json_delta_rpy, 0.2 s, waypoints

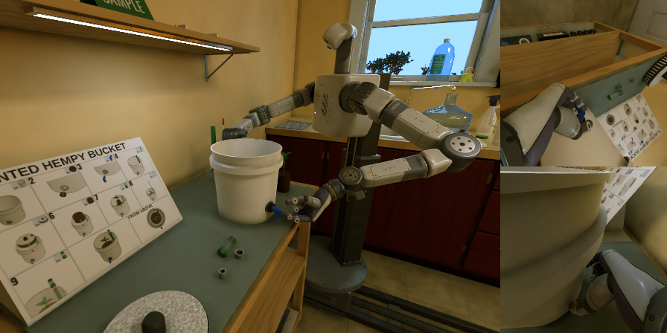R 598 238 72, -26 47 -84, 87 49 0, 55, tips 14 -1 124, 15 94 126, 6 44 74, -10 40 66, -21 39 59. L 438 456 78, 99 -4 16, -16 -12 98, 10, tips 15 -29 124, 15 -65 126, 7 -44 74, -10 -40 66, -22 -39 59. Base. Camera 682 1088 456, -18 -92 -34, -98 19 1

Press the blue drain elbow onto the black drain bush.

{"right": {"position": {"x": 0.1, "y": -0.1, "z": 0.0}, "rotation": {"roll": 0.0, "pitch": 0.0, "yaw": -0.1}, "thumb": {"thumb_x": 0.5, "thumb_y": 0.0, "thumb_z": 0.1}, "index": {"index_x": -0.1, "index_y": 0.1, "index_z": 0.0}, "middle": {"middle_x": 0.0, "middle_y": 0.0, "middle_z": 0.1}, "ring": {"ring_x": -0.1, "ring_y": 0.0, "ring_z": -0.2}, "little": {"little_x": 0.3, "little_y": 0.0, "little_z": 0.0}}, "left": {"position": {"x": 4.6, "y": -5.8, "z": -0.2}, "thumb": {"thumb_x": 0.1, "thumb_y": 0.1, "thumb_z": 0.0}, "index": {"index_x": -0.8, "index_y": 0.1, "index_z": 0.0}, "middle": {"middle_x": -0.1, "middle_y": 0.0, "middle_z": 0.1}, "ring": {"ring_x": 0.0, "ring_y": 0.1, "ring_z": 0.0}, "little": {"little_x": 0.7, "little_y": -0.1, "little_z": -0.8}}, "base": {"forward": -0.1, "left": 0.2, "turn_left": 0.0}}
